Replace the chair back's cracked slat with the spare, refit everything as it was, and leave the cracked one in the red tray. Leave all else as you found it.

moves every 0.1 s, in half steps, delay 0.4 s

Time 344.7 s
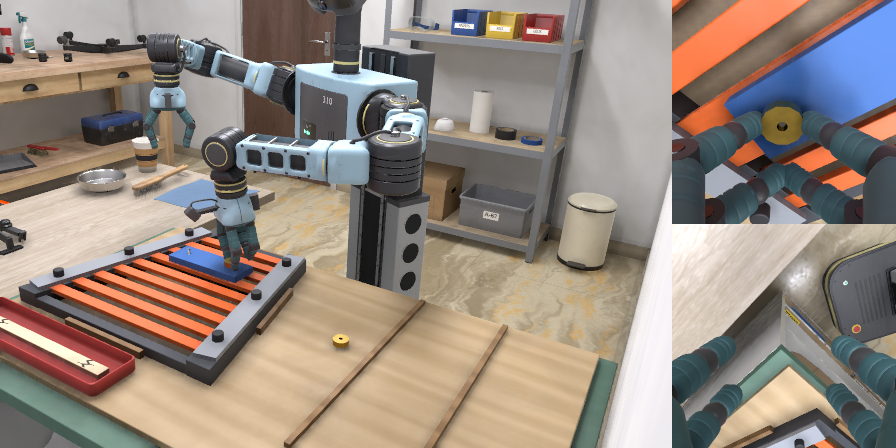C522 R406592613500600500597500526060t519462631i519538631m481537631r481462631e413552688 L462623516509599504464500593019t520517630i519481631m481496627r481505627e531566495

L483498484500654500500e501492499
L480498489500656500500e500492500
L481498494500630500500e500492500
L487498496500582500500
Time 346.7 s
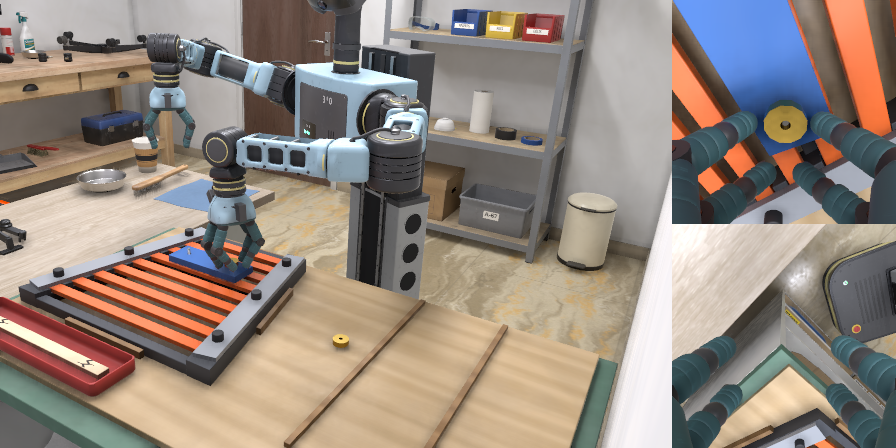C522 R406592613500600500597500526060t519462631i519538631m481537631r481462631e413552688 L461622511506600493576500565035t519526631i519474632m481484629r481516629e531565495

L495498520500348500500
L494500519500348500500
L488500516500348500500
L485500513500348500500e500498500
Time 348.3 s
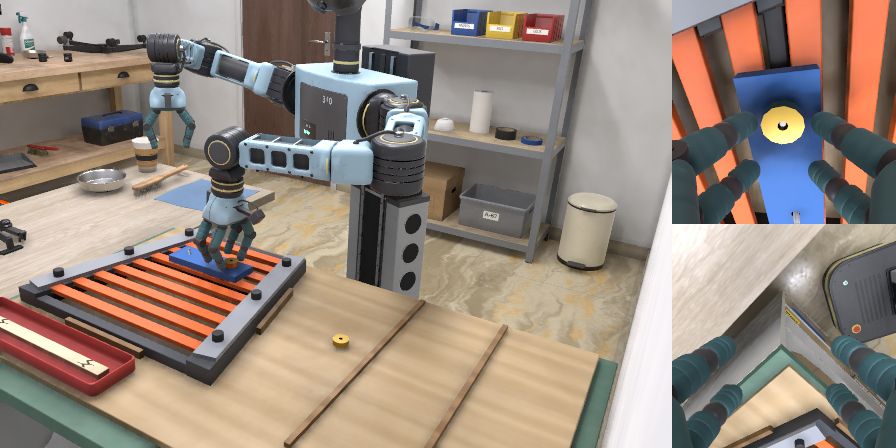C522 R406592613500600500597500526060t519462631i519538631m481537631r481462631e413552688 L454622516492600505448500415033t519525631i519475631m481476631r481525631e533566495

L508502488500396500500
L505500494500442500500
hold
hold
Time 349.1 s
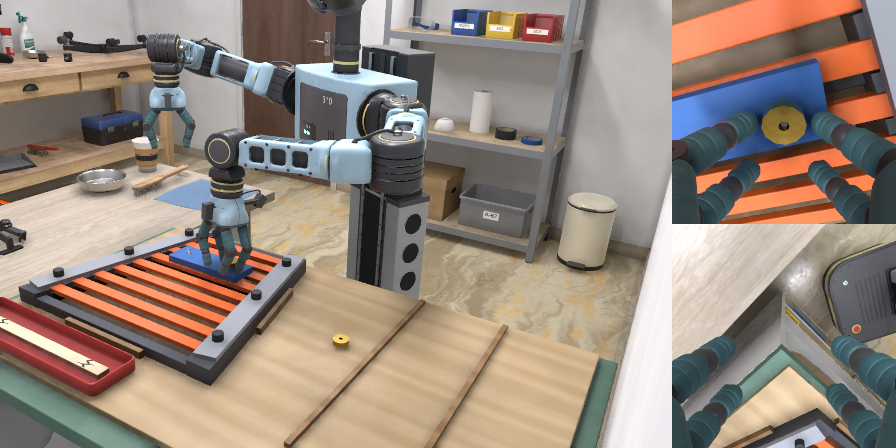C522 R406592613500600500597500526060t519462631i519538631m481537631r481462631e413552688 L455623511494600493570500429033t519525631i519475631m481476631r481525631e532565495

L500498503500510500500t500489500i500511500m500511500r500488500
L500498503500516500500t500486493i500524489m500521490r500479490
L497500506500530500500t499471482i500544469m500537472r500463472
L497500509500548500500t499465474i500550456m500540461r500460462
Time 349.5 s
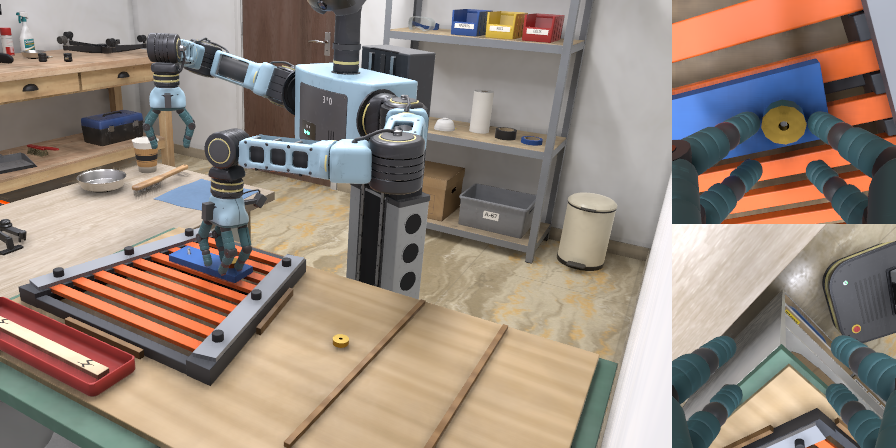C522 R406592613500600500597500526060t519462631i519538631m481537631r481462631e413552688 L455623511493600493570500428024t519519632i519479632m481483631r481518631e532565495

L496498513500584500500t500465476m500534467r500466468
L496498516500616500500t500463474i500550452m500536463r500464464
L498496520500638500500i500550451r500464463
L502496521500648500500t500463474i500551451m500536462e497496500
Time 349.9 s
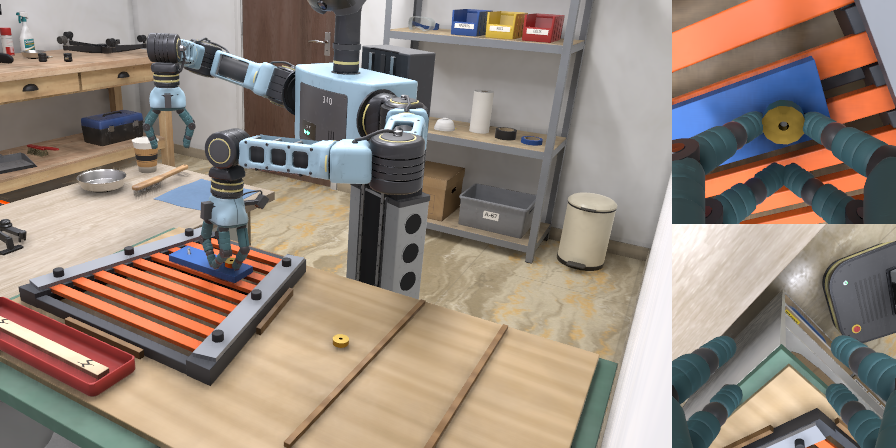C522 R406592613500600500597500526060t519462631i519538631m481537631r481462631e413552688 L454623512493600494561500421020t519518630i519482631m481495626r481505626e532566495

L508496521500652500500
L511496521500652500500
L516498518499652499500
L519498515497652500500
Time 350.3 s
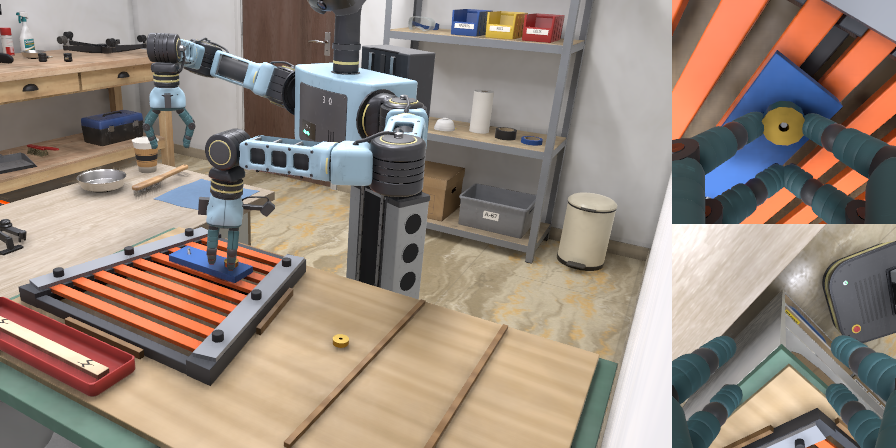C522 R406592613500600500597500526060t519462631i519538631m481537631r481462631e413552688 L453623515491600501491500400019t518517629i519482631m481496626r481505626e533566495

L522496509499652501500
L523496505500654500500
L524496501500654500500e494494500
L524496495500652500500
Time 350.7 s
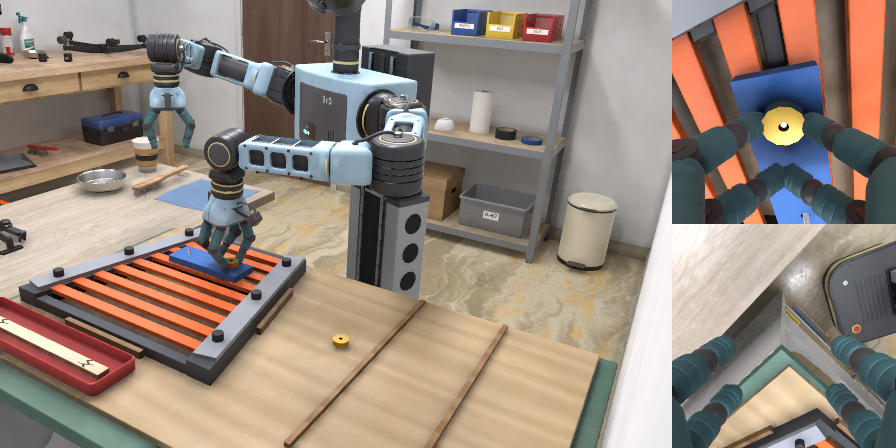C522 R406592613500600500597500526060t519462631i519538631m481537631r481462631e413552688 L455623518494600507425500433019t519517629i519482631m481496626r481505626e532566495

L522496491500652500500
L519496488500652500500
L516496483500654500500
L512498481499654501500t500463475i500551450
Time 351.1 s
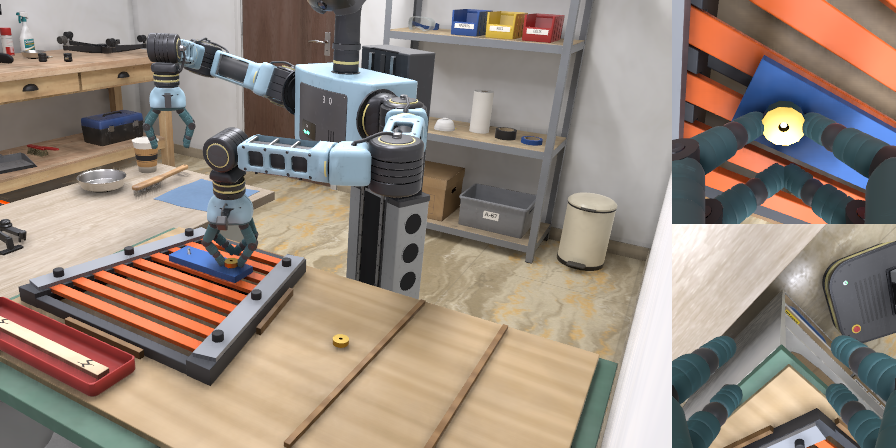C522 R406592613500600500597500526060t519462631i519538631m481537631r481462631e413552688 L458623519502600509401500514019t519517629i519482631m481496626r481505626e532567495

L508496477499654501500e497494500
L502496477500652500500e497492500
L496496477500652500500e497490500
L492496479500652500500
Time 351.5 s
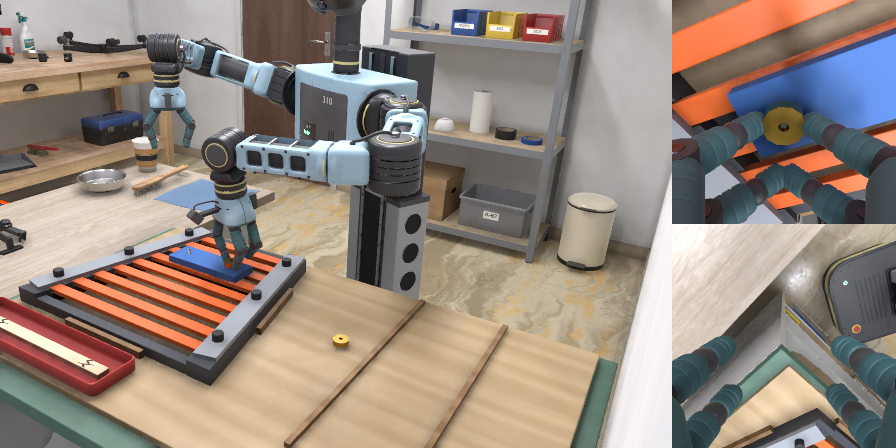C522 R406592613500600500597500526060t519462631i519538631m481537631r481462631e413552688 L462623517509599505446500584019t519518629i519482631m481496626r481505626e531566495

L488496481500652500500
L485496483500652500500
L481496488500652500500
L481496494500646500500
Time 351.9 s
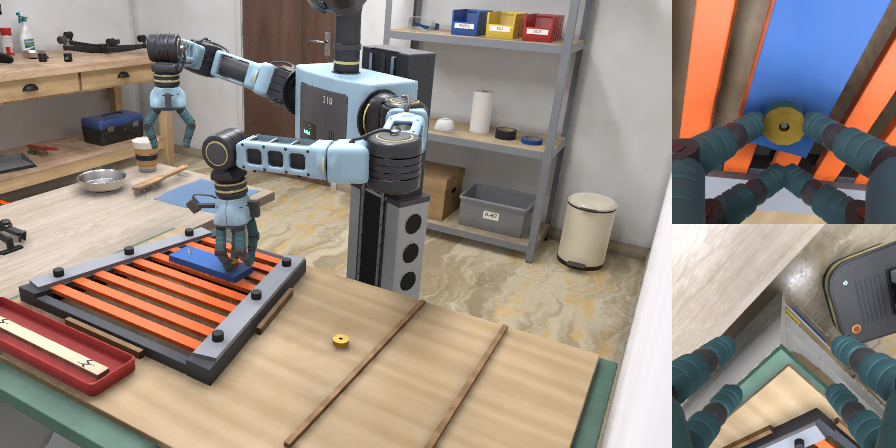C522 R406592613500600500597500526060t519462631i519538631m481537631r481462631e413552688 L462623513509600497530500596019t519518629i519482631m481496626r481505626e531565495

L486496498500606500500
hold
hold
hold
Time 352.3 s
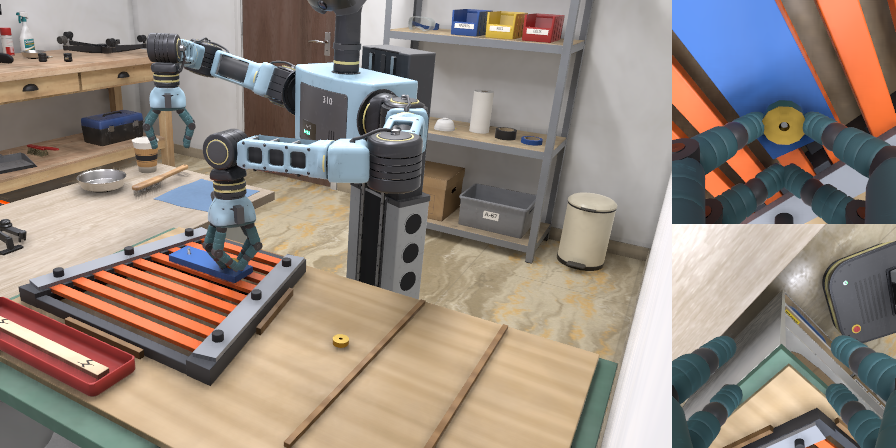C522 R406592613500600500597500526060t519462631i519538631m481537631r481462631e413552688 L460623510504600491592500540019t519518629i519482631m481496626r481505626e531565495

L501496501500502500500
hold
hold
Li500550449
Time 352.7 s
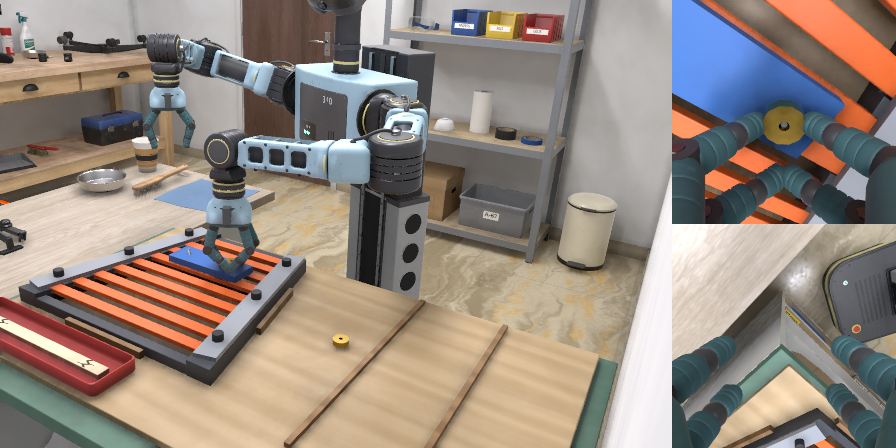C522 R406592613500600500597500526060t519462631i519538631m481537631r481462631e413552688 L458623510501600490600500505019t520518629i519482631m481496626r481505626e531565495

hold
hold
L500494503
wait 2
L503494503500494500500t499470483i500544465m500530473r500470474
L503494503500486500500t500489496i500518492m500512493r500488493
L506494503500466500500t500501500i500499500m500499500r500501500
L509492505501444501500t500503500i500497500m500497500r500503500e493494499
L513492507501410501500t500504500i500495500m500496500r500504500e494494500
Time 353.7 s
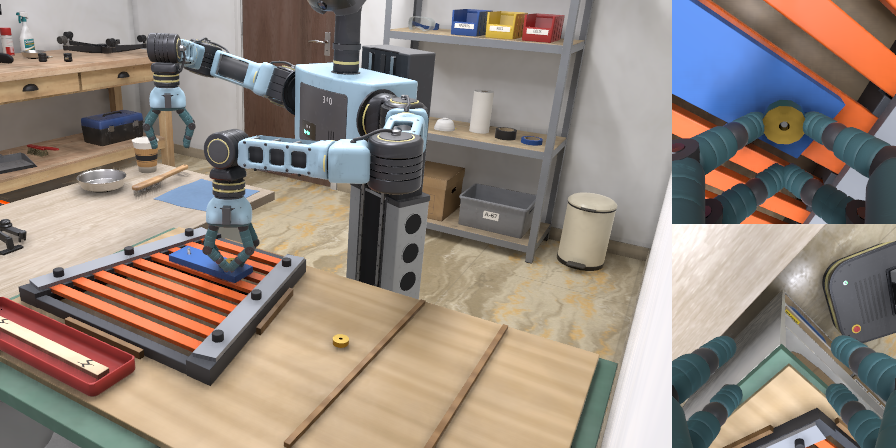C522 R406592613500600500597500526060t519462631i519538631m481537631r481462631e413552688 L458623510501599490600500505019t520518629i519482631m481496626r481505626e531565495

L517492511501380501500t500506501i500495500m500488503r500512503e494496500
L517496514500362500500t499506501m500486504r500514504e494500500
L516498515500352500500t499502501m500486504r500513504e494502500
L513500518500350500500r500509502e494502500
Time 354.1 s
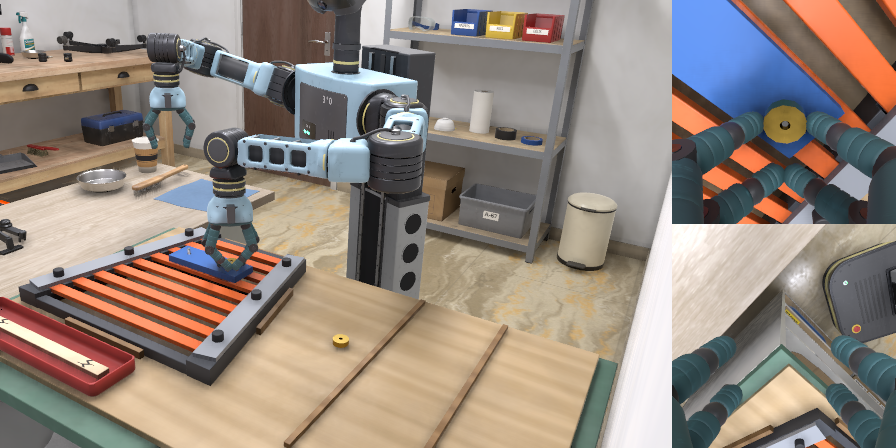C522 R406592613500600500597500526060t519462631i519538631m481537631r481462631e413552688 L459622510502599490597500526026t519522630i519479631m481493626r481508626e531565495

L511500521500348500500t500498500m500494501r500505501
L505500521500348500500r500503501
L501498523500348500500
L495498520500348500500
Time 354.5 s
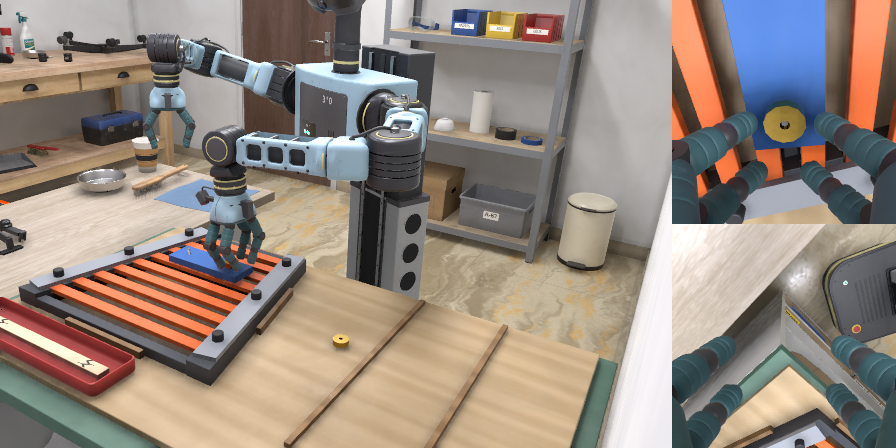C522 R406592613500600500597500526060t519462631i519538631m481537631r481462631e413551688 L461622512508600495551501586035t519526631i519475631m481479630r481521630e531564495

L491498519500348500500
L488500516500348500500e504498498
L485500513499348501500
L483498509499348501500
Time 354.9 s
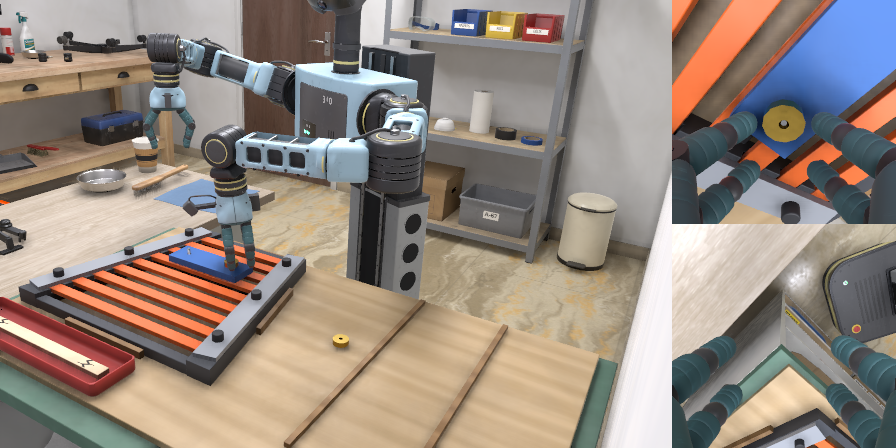C522 R406592613500600500597500526060t519462631i519538631m481537631r481462631e413552688 L462622516509600503468501595034t519525631i519475631m481476631r481524631e531565495

L482498505500348500500
L480498501501348501500
L481500496501348501500
L483500492500348503500
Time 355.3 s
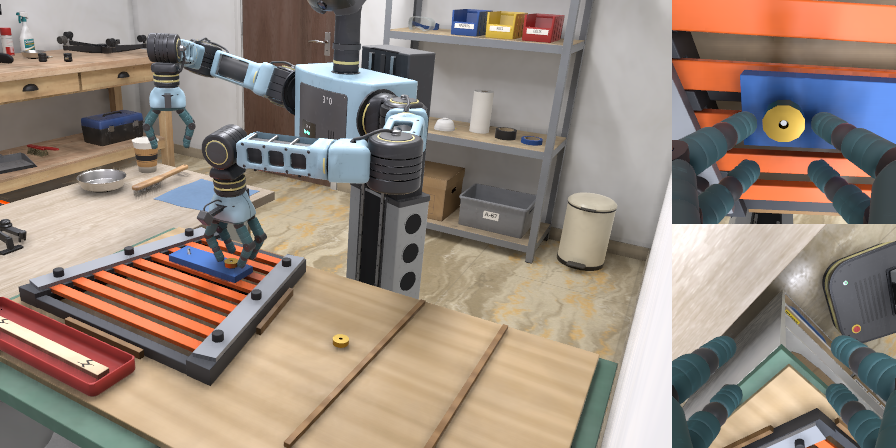C522 R406592613500600500597500526060t519462631i519538631m481537631r481462631e413552688 L459622518504600508407501537034t519525631i519475631m481475631r481525631e531565495

L485500486499348501500e497494500
L488498483500348500500
L492498482500348500500
L498500482501348501500
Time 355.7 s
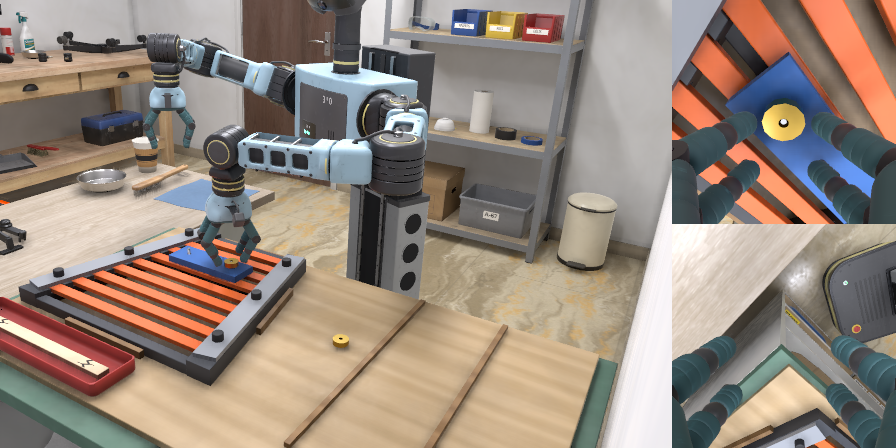C522 R406592613500600500597500526060t519462631i519538631m481537631r481462631e413552688 L456622518496600508412500453034t519525631i519475631m481475631r481525631e532566495

L502502480499348501500
L506502479499348501500
L509502481499356501500e494496500
L508502488499396501500
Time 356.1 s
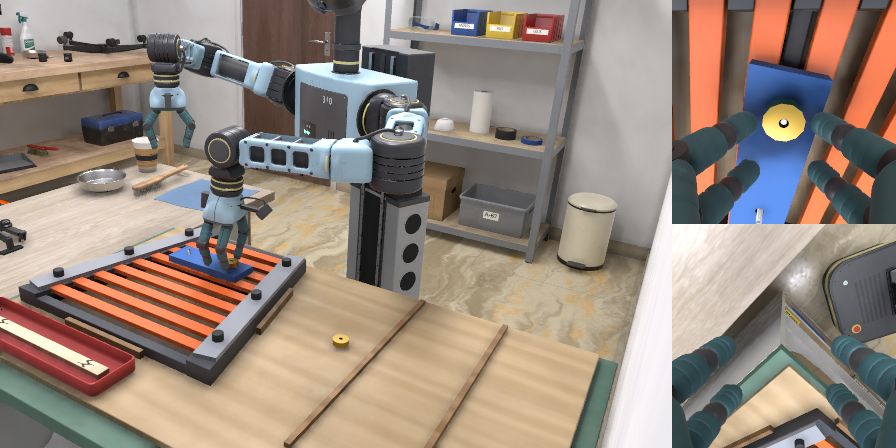C522 R406592613500600500597500526060t519462631i519538631m481537631r481462631e413552688 L454622515491600502478500402034t519525631i519475631m481475631r481525631e532565495

hold
L504500498500478500500
hold
hold
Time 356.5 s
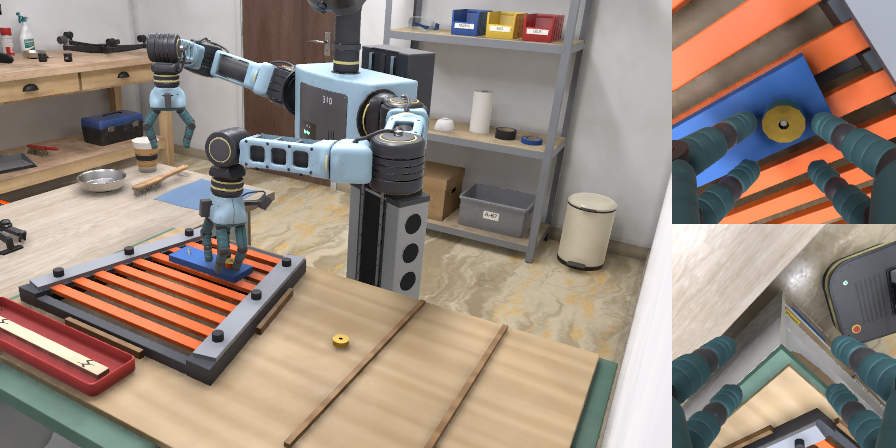C522 R406592613500600500597500526060t519462631i519538631m481537631r481462631e413552688 L454622512493600494558500418034t519525631i519475631m481475631r481525631e532566495

hold
L500500500500502500500t500488500i500512500m500511500r500488500
L500500500500504500500
L500500500500510500500t500489500i500511500m500511500r500489500
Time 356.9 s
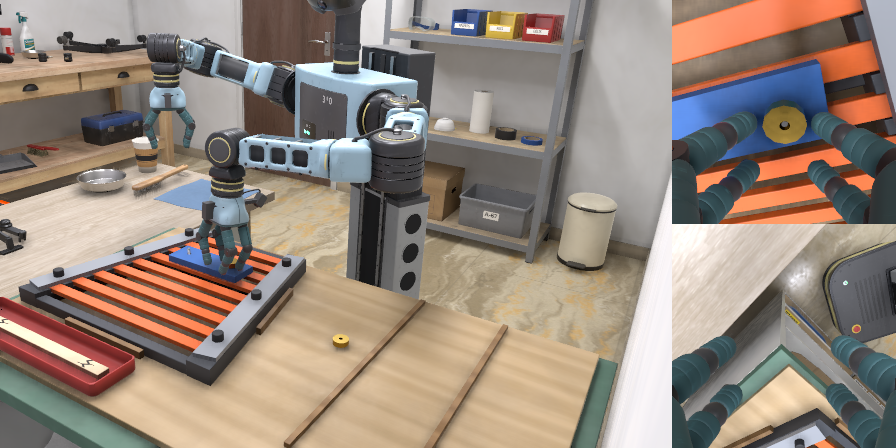C522 R406592613500600500597500526060t519462631i519538631m481537631r481462631e413552688 L455623511494600493570499429034t519525631i519475631m481475631r481525631e532565495

L500500503500516500500t500490495i500517493m500514494r500485493
L499502504500530500500t500474485i500540474m500533478r500466476
L496502507500550500500t500464475i500551456m500541462r500458460
L496500513500584500500t500464476i500550455m500535467r500465466
L496498516501616501500t500463474i500551451m500536464r500464464
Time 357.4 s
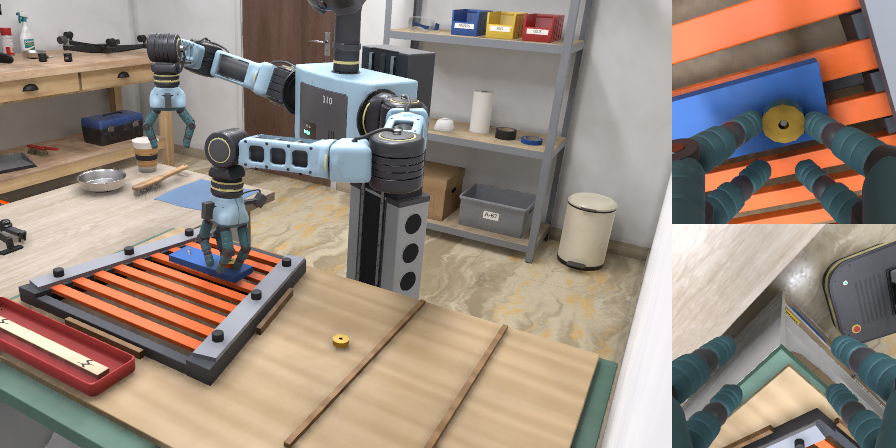C522 R406592613500600500597500526060t519462631i519538631m481537631r481462631e413552688 L455623511494600493568499427023t519519632i519479632m481485631r481515631e532565495

L499498521500638500500t500463474i500551450r500464463
L502498521500648500500m500536464e497498500
L506498522500650500500t499463474i500551449m500536463e497496500
L512498519500652500500
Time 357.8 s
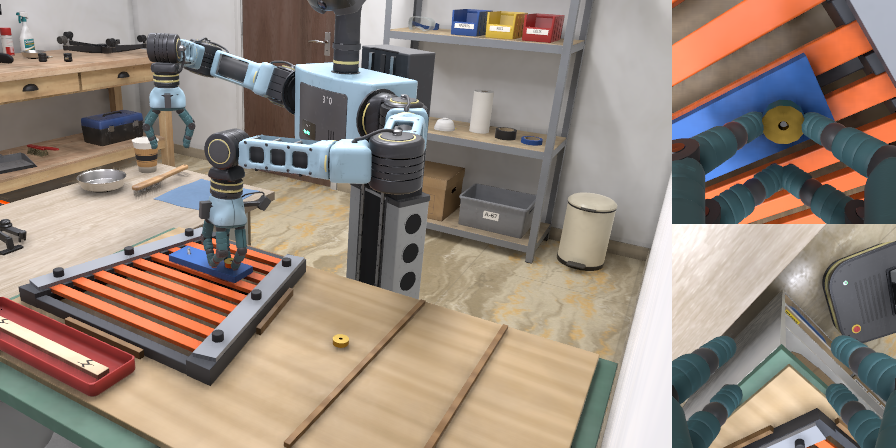C522 R406592613500600500597500526060t519462631i519538631m481537631r481462631e413552688 L454623512492600495547499412020t519517630i519482631m481495626r481504625e532565495

L516498518500652500500
L519498515500652500500
L522498509500652500500
L523498505500654500500
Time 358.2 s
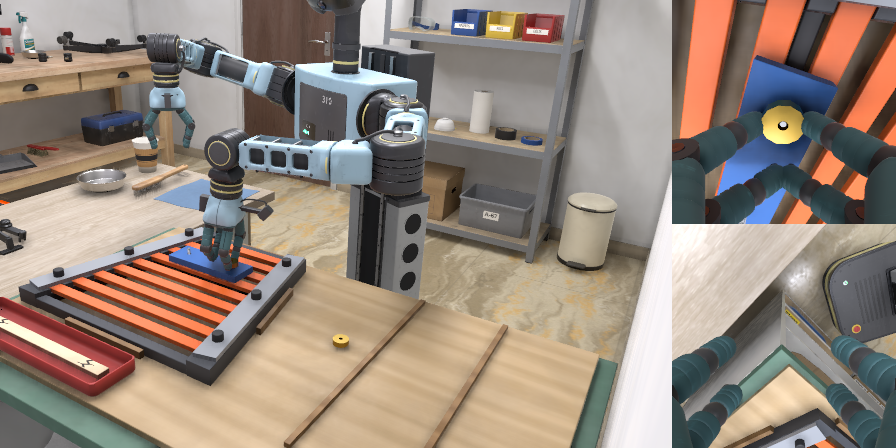C522 R406592613500600500597500526060t519462631i519538631m481537631r481462631e413552688 L453623516491600503470500405019t519517630i519481631m481495626r481504625e532566495

L524498501500654500500
L524498495500654500500e494494500
L522498491501652501500
L521498487501652501500
